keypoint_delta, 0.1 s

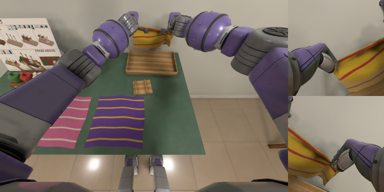R 158 311 661, 2 82 57, 3 -57 82, 0, tips 15 31 124, 21 45 124, 3 43 124, -13 47 122. L -49 310 669, 2 82 57, -3 57 -82, 0, tips 13 -44 122, 17 -51 125, 3 -44 123, -12 -47 121. Base. Head 0 60. Camera 521, 0 87 50, 100 0 0

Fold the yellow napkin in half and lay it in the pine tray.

R500501499500499501500498501t503528489i499486493m501495497r500500500 L500500500500499500500499500t504481491i502514494m502505498r500500500 B500500500
